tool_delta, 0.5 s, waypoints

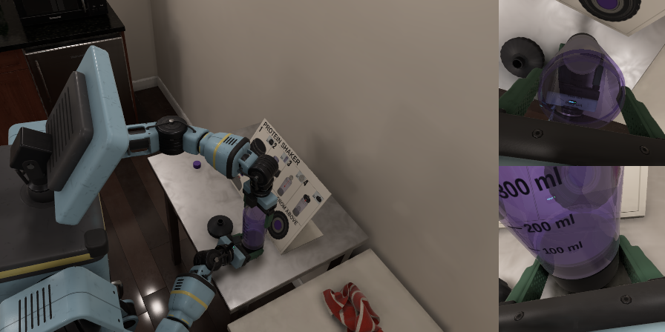R 107 1175 751, 71 38 59, 64 -3 -76, 79. L 109 1010 759, 1 100 -2, 64 -2 -77, 91. Base. Camera 1191, 6 72 69, 100 -8 0

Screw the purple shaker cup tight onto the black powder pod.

R499500500502500500491 L501497506501498609490 B500500500
